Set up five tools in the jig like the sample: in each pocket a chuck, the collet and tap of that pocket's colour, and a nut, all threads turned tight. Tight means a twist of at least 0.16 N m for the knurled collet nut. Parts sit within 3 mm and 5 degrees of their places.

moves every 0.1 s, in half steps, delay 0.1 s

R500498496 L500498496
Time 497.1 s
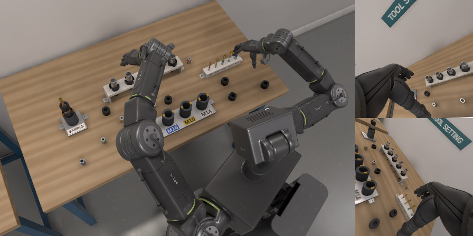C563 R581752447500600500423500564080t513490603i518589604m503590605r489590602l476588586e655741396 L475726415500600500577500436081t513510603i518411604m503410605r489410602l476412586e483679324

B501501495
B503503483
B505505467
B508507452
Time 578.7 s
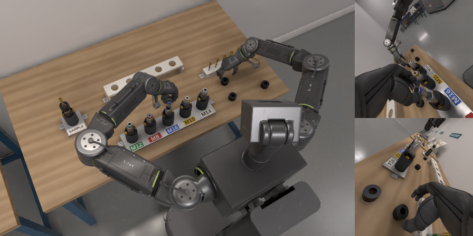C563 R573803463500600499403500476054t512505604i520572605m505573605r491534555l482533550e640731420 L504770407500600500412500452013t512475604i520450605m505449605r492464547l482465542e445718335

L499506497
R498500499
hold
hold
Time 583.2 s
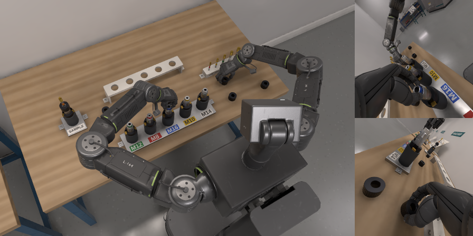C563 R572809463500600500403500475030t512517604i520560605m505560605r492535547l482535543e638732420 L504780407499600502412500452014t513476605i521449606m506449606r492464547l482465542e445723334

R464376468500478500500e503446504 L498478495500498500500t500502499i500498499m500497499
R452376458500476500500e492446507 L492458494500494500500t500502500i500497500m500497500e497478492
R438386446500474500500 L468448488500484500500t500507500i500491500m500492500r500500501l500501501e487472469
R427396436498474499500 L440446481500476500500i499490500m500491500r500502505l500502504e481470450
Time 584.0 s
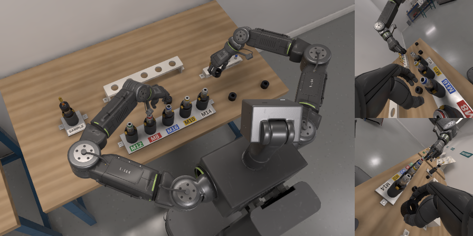C563 R553775447500600500413500450030t512517604i520560605m505560605r492535547l482535543e632717423 L490769403499600502423501437034t512484605i520438605m506437605r492466552l482467547e440717320

R398450414500476500500 L395488469498466499500
R397458412500476500500 L395492469500466500500l500500501
R397466412499474502500e411482516 L394494466500464500500r500500501
R395472411499474502500e402482513 L394496466499464502500
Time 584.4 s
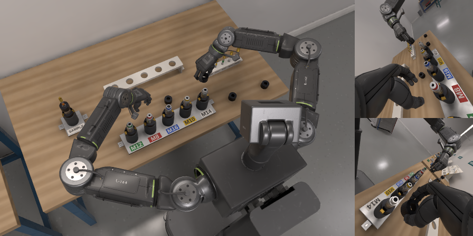C563 R536767434501600500421501439030t512517604i520560605m505560605r492535547l482535543e620714426 L472767398500600501436501423035t512484605i520438605m506437605r492466555l482467549e437718308

R393478410499474502500e397486508 L394498466497466501500
R393484410499476502500e388492504 L395500469498466499500
R394490408500476500500e385498497 L395502469498466499500
R397498412500476500500e388502490 L399502469500466500500
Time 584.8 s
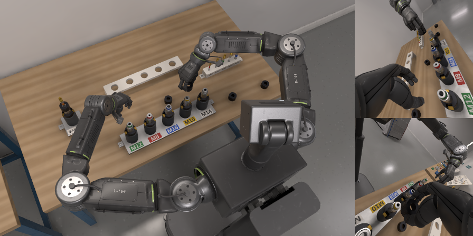C563 R518764419500600500431500428030t512517604i520560605m505560605r492535547l482535543e603711427 L455767393500600500452501412035t512484605i520438605m506437605r492466556l482467550e437719298

R413508424499478502500e401508488 L411502473499470502500
R435518442499484502500 L429504477499476502500
R462522465499490502500t500515497i499492499r500501499l500501499 L452504484499482502500
R484522483 L471502490499488502500
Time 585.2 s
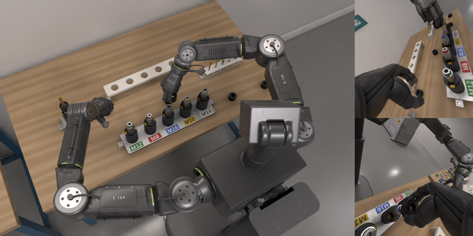C563 R504766407501600500439500420030t512517604i520560605m505560605r492535547l482535543e589713425 L440768389501600500467500405035t512484605i520438605m506437605r492466556l482467550e437720293

R497516492 L485500495
R502510496
hold
R503502499
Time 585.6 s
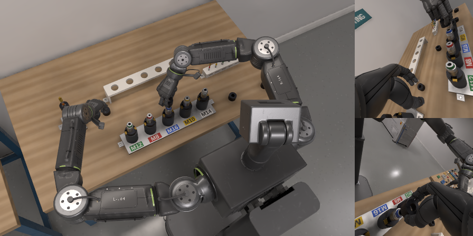C563 R503769406500600500440500420030t511517604i520559606m505560605r492536547l481536542e588714425 L437769388500600500471500404035t512484605i520438605m506437605r492466556l482467550e437720293

hold
L503498499
hold
hold
Rt502515496
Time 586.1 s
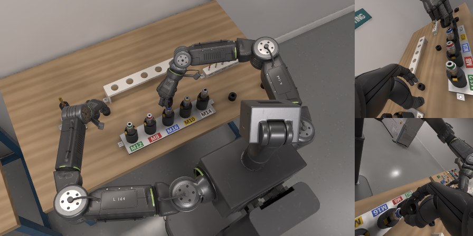C563 R503769406500600500440500420030t511517604i520559606m505560605r492536547l481536542e588715425 L437769388500600500471500404035t512484605i520438605m506437605r492466556l482467550e437720293

hold
R506498501 L506498501
hold
hold
hold
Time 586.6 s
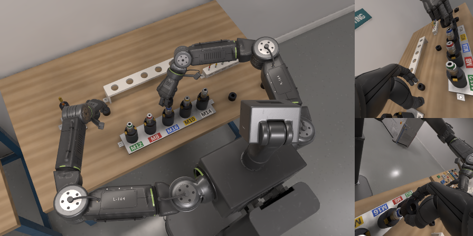C563 R503769406500600500440500420030t511517604i520559606m505560605r492536547l481536542e588715425 L437769388500600500471500404035t512484605i520438605m506437605r492466556l482467550e437720293

Rt503515497
hold
hold
R504512497
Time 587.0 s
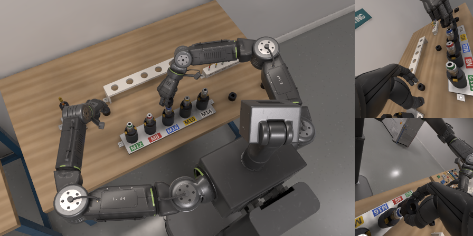C563 R503769407500600500440500420030t513517604i520560606m505560605r492536547l481536542e588715425 L437769388500600500471500404035t512484605i520438605m506437605r492466556l482467550e437720293

R505526496497500501500
R505538496
R504540497
R504536497
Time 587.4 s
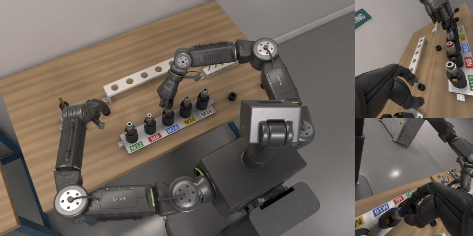C563 R503773406500600499440499420030t513517604i520560606m505560605r492536547l481536542e588718425 L437769388500600500471500404035t512484605i520438605m506437605r492466556l482467550e437720293

R504532497
R503524499
R503518499500508500500e500504500
R503510499502546501500e519472503
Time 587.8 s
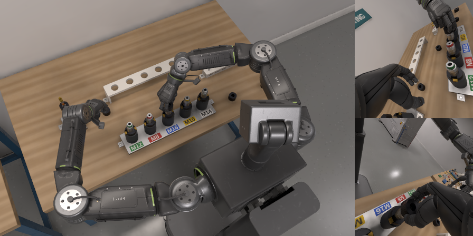C563 R503778406500600498440499420030t513517604i520560606m505560605r492536547l481536542e588721425 L437769388500600500471500404035t512484605i520438605m506437605r492466556l482467550e437720293

R503504499502588501500e531430500
R504500497502608501500
R502500496499608502500
R500500496498598504500e441328427
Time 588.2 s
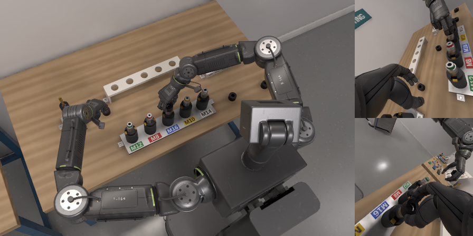C563 R503779406500600500411501454030t512517604i521559606m505560605r492536547l481536542e591706424 L437769388500600500471500404035t512484605i520438605m506437605r492466556l482467550e437720293

R504498497498570504500
R507498499498540504500
hold
hold
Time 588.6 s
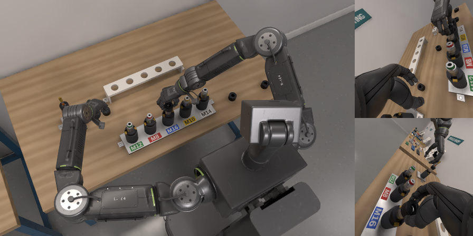C563 R503779406499600499401499489030t511516604i520558605m505559605r492536547l481536542e582686413 L437769388500600500471500404035t512484605i520438605m506437605r492466556l482467550e437720293

hold
hold
hold
R501500498501500494500t502510498i499495499m500496499
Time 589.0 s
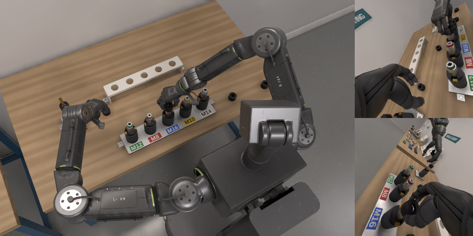C563 R503779406498600499400498491030t511517604i521559606m505560605r492536547l481536542e581685413 L437769388500600500471500404035t512484605i520438605m506437605r492466556l482467550e437720293

R496500498504492488500t500502500i500499500m500499500
R495500497505462482500t500499500i500501500m500501500e542616568
R499502497506426479500t500499500i500502500m500502500
R503502499509398478500t500499500i500503500m500503500
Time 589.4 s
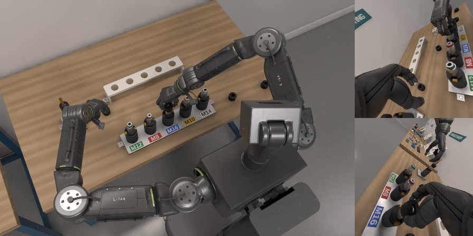C563 R502780405506600502402506480034t511513604i520559606m505560605r492536547l481536542e586698420 L437769388500600500471500404035t512484605i520438605m506437605r492466556l482467550e437720293

R505502498511382479500i500503500m500503500
R504500493513374480500t500497500i500507500m500505500r500500501l500499502e447576498
R505500489515370483500t501498500r500499505e434548484
R505500489517370488500t501499500r500499504l501498505e431524476
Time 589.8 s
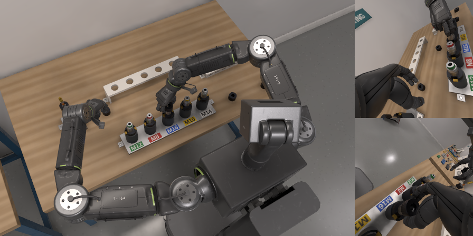C563 R503780406513598516435520427040t511512604i521565606m505565605r492536547l481535543e580713422 L437769388500600500471500404035t512484605i520438605m506437605r492466556l482467550e437720293

R508500493515370492500i499501500r500499506l501498504e435514474
R509500496511372496500l501499504e441490470
R510498498505376498500r500499504l500500503e439470465
R507498499503408499500r500500502e453466469
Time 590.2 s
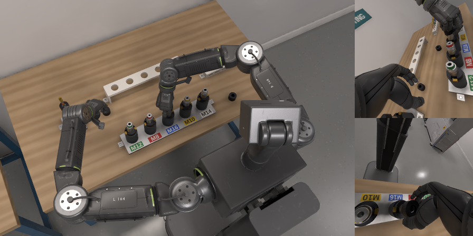C563 R503780405500596528500528404043t512511604i520567606m505567605r492534554l482533548e571713418 L437769388500600500471500404035t512484605i520438605m506437605r492466556l482467550e437720293

hold
R503498499502478501500
hold
Rt500501500
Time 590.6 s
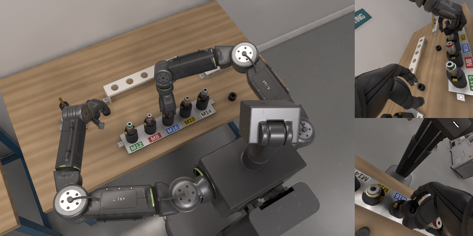C563 R503780405491596527530529409043t512511604i520567606m505567605r492534555l482533550e568709416 L437769388500600500471500404035t512484605i520438605m506437605r492466556l482467550e437720293

hold
Rt500505500i500495500m500495500
Rt500505500
R502498501500502500500t501500500i500495500m500495500
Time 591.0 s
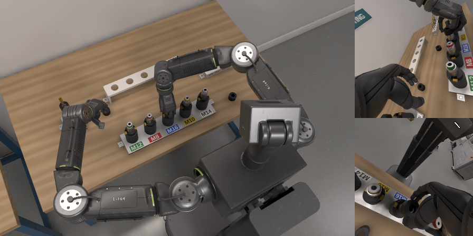C563 R503780405491596528530529409038t513513605i520564606m505563605r492534555l482533550e568709416 L437769388500600500471500404035t512484605i520438605m506437605r492466556l482467550e437720293

R503498499500504500500t500499500i500494500m500495500
R503500499500510500500i500494500m500495500
R503500499500520500500t500501500i500498500m501500500
R500500500500544500500t500508499i500497499m500499499e505496503
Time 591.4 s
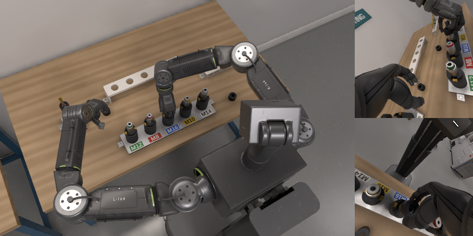C563 R503780405492596528526529408036t512511605i520560606m505560605r492534555l482533550e568709416 L437769388500600500471500404035t512484605i520438605m506437605r492466556l482467550e437720293

R497500501500584500500t501514498i499495498m500496498r500500498l500500498
R496498500500620500500t502517497i499493498m499493498l501500498
R495498502500642500500t502514498i499492498r500500498e541482516
R496498503499650502500t502515497i499491498m500492498r500500498l501500498e542476515
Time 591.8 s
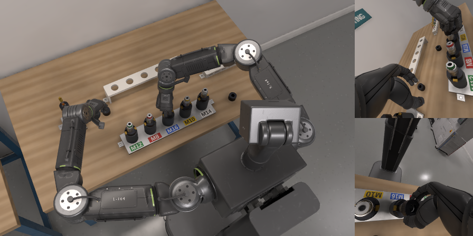C563 R503780406509595528473530409033t512515604i520560605m505561605r492534553l482533548e572707418 L437769388500600500471500404035t512484605i520438605m506437605r492466556l482467550e437720293

R496498503501654503500t502515498r500500498e540478514
R497498505501654503500r500500498l500500498e537484512
R499498506499654502500r500500498l500500498e529486508
R501498507499654502500e520492505
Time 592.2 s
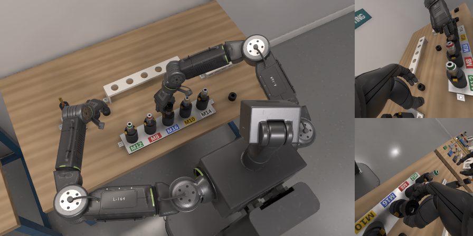C563 R502781406528595512413530462033t512514605i520560605m506560605r492534551l482533546e578704420 L437769388500600500471500404035t512484605i520438605m506437605r492466556l482467550e437720293

R502498505501654503500t503515497r500500498l500500498e510496503
R504498506501654503500
R504498505502654501500t504515497r500501498l500501499e485502495
R507498504502654501500
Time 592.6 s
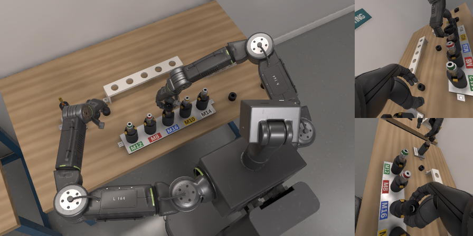C563 R503781407527595486414530541033t511515604i520559605m506561605r492534549l482534544e579702420 L437769388500600500471500404035t512484605i520438605m506437605r492466556l482467550e437720293

R507498504502656501500
R508498502503656499500e449486472
R509498500503656499500t505515497r499501499l500501499e444480465
R510498498503654499500e438480459
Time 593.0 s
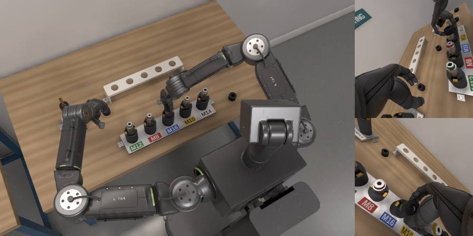C563 R503781407507595470477530592033t512515604i520560605m506561605r492535548l482535543e573700416 L437769388500600500471500404035t512484605i520438605m506437605r492466556l482467550e437720293

R511498496503654499500e439478456
R511498496501654498500e447498467
R510498494501656498500e455512475
R508498493501634498500e463512479
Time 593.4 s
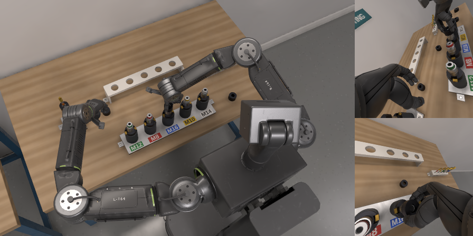C563 R503781407482595476555530578032t513515604i520560605m506561605r491536547l482535543e565698411 L437769388500600500471500404035t512484605i520438605m506437605r492466556l482467550e437720293

R505498494501588498500
hold
hold
hold
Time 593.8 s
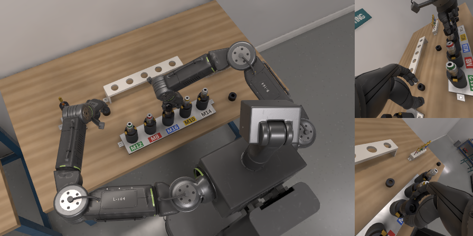C563 R504781407475596485581529552032t513515604i520560605m506561605r491536547l482535543e562699409 L437769388500600500471500404035t512484605i520438605m506437605r492466556l482467550e437720293

hold
R503498499498492499500t503512498i499493499m499493498
R502498501498478499500t501504499i499497499m500497499
R499498502498438499500t500499500i500501500m500501500e514504512
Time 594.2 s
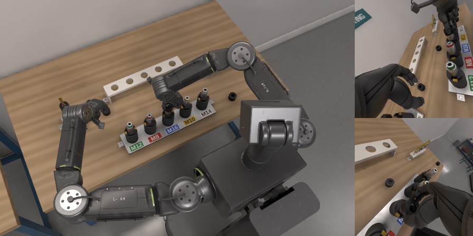C563 R504781407476596484579529554033t513515604i520561605m505561605r491536547l482535543e562699409 L437769388500600500471500404035t512484605i520438605m506437605r492466556l482467550e437720293

R496498503499396502500t500499500e520490510
R495498504499364502500t500498500i500501500m500502500e529478510
R495498502500350500500t500498500i500502500m500502500
R496498500500346500500t500496500i500503500m500504500
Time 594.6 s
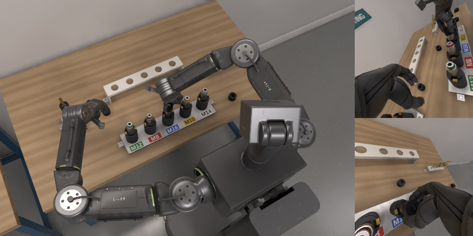C563 R503781407491595472529530591037t514513604i520563605m505563605r491536547l482535543e566697411 L437769388500600500471500404035t512484605i520438605m506437605r492466556l482467550e437720293

R496498495500344500500t500498500i500503500e555524541
R497500496500344500500t499499500i500503500r500499504l500499501
R497500496501344503500t499501500r500499503l500498504
R498500495499344502500r500498504l500499503
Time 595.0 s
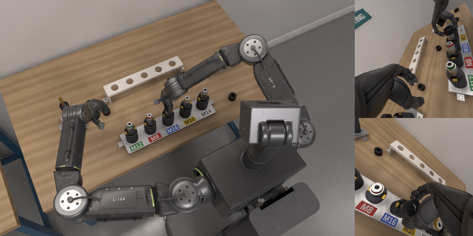C563 R502781406517595475449530580043t513511604i520566605m505567605r491535550l482534544e575700417 L437769388500600500471500404035t512484605i520438605m506437605r492466556l482467550e437720293

R499498493499344502500r500499504l500500504
R499498493499344502500l501499503
R501500494499344502500r500501503l501499503e525554522
R502500492498344504500r500500502l501499502
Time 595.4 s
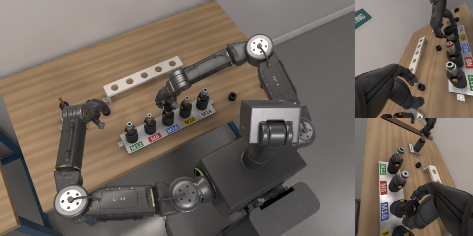C563 R502780406531595497406531512042t513512604i520567605m505567605r491534554l482533548e581708422 L437769388500600500471500404035t512484605i520438605m506437605r492466556l482467550e437720293

R504500493498344504500
R506500492499344502500l500500501e483562503
R508500493499342502500e470544494
R508498493497342501500e460532486
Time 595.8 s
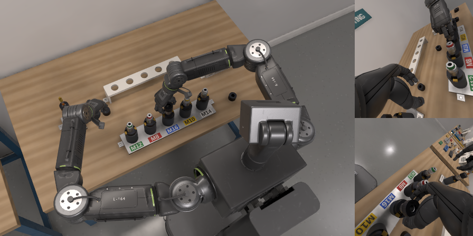C563 R503781406522595521431531435042t513512604i520567605m505567605r492534555l482533550e580717423 L437769388500600500471500404035t512484605i520438605m506437605r492466556l482467550e437720293

R510498494497342501500e446498477
R510498494497342501500e438460467
R510496498498352499500e433444459
R507496499500392500500e449456467
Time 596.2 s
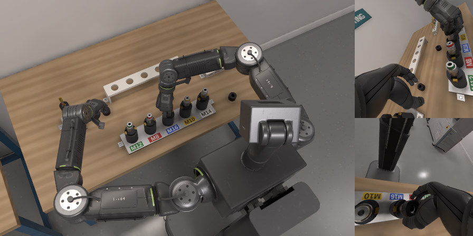C563 R503781405498596529506529405042t513511604i520567605m505567605r491534555l482533550e571714419 L437769388500600500471500404035t512484605i520438605m506437605r492466556l482467550e437720293

hold
hold
R504500500500492500500
hold
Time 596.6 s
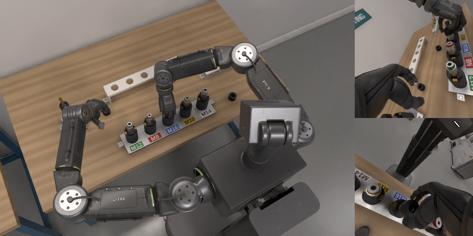C563 R503781405491596528530529409042t513511604i520567605m505567605r491534555l482533550e568711416 L437769388500600500471500404035t512484605i520438605m506437605r492466556l482467550e437720293

hold
R503498499
Rt500505500i500495500m500495500
hold
R503498499500502500500t500501500i500495500m500495500
R503498499500504500500t500499500i500494500m500495500
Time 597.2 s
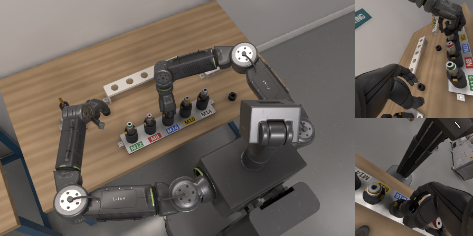C563 R503781406491596527530529409036t513513605i520563605m505562605r491534555l482533550e568711416 L437769388500600500471500404035t512484605i520438605m506437605r492466556l482467550e437720293

R504498497500510500500m500495500
R503498499500520500500i499500500m500497500
R500500500500550500500t501507499i499498499m500499499
R497500501502590501500t501514498i499495498m500496498r500500498l500500498e521484508
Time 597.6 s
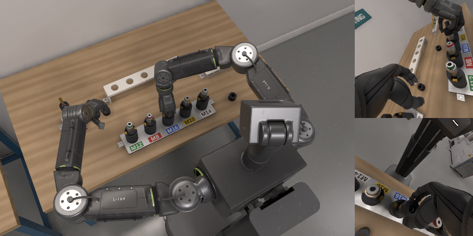C563 R503780405493596528524529407036t512512605i520561606m505560606r491534555l482533550e569711417 L437769388500600500471500404035t512484605i520438605m506437605r492466556l482467550e437720293

R497500501502624501500t501517497i499492498m500494497l501500498
R495498502502642501500m500493498r500500497
R496498503499650502500t502514498i499492499l501501498e541470512
R495498504499654502500r500500498e539476511
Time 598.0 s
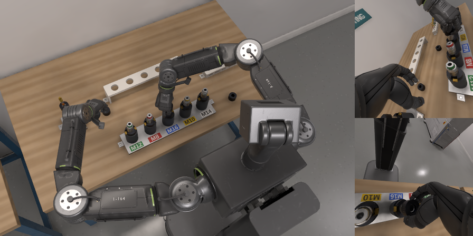C563 R503781406513595528461531413033t512515604i520560605m505561605r492534553l483533548e574706418 L437769388500600500471500404035t512484605i520438605m506437605r492466556l482467550e437720293

R497498505499654502500r500500498l500500498e537486512
R500498504499654502500e529492510
R502498505501654503500r500500498l500500498e521498508
R502498505501656503500e509490500
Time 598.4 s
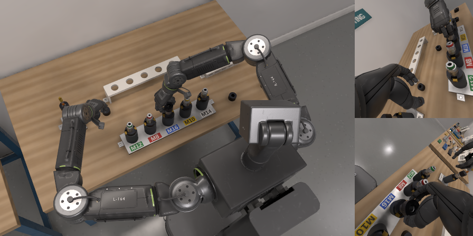C563 R502781406530595508409531473033t511515604i521560605m505561605r492533551l482533546e579704420 L437769388500600500471500404035t512484605i520438605m506437605r492466556l482467550e437720293

R504500506501656503500t503514497r500500498l500501498e495498497
R506498505501656503500
R506498505502654501500
R507498504502654501500t504514497r500501499l500501499
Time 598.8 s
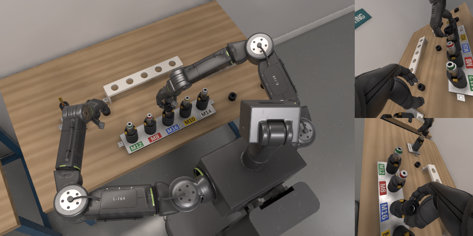C563 R503781407525595483420530552033t511515604i521560605m505561605r492533549l482534544e578702419 L437769388500600500471500404035t512484605i520438605m506437605r492466556l482467550e437720293

R508498502503654499500e448482469
R511498501503656499500e442480464
R510498498503656499500e439482460
R511498496503656499500t504514498r500501499e442486459
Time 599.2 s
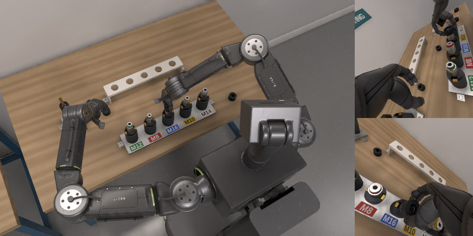C563 R503781407503595470488530595033t512515604i521560605m505561605r492534548l482535543e571699414 L437769388500600500471500404035t512484605i520438605m506437605r492466556l482467550e437720293

R509498496501656498500e449510472
R510498494501656498500e455518477
R508500493501628498500e464516482
R505500494501582498500e476506486
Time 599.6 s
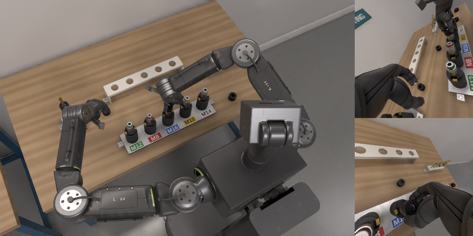C563 R503781407479595479565530570033t512515604i521560606m505561605r492535547l482535543e564700410 L437769388500600500471500404035t512484605i520438605m506437605r492466556l482467550e437720293

Re487502491
R503498499
hold
hold
